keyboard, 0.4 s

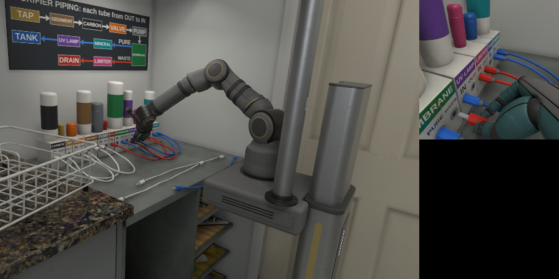R -284 393 1345, -61 75 25, 52 14 84, 1, tips 13 30 104, 13 49 106, 6 38 53. Base. Camera 447, 2 26 97, 100 -9 0

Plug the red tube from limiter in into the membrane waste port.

> x1 thumb -3 -17 14 index -4 16 13 middle 0 1 -1
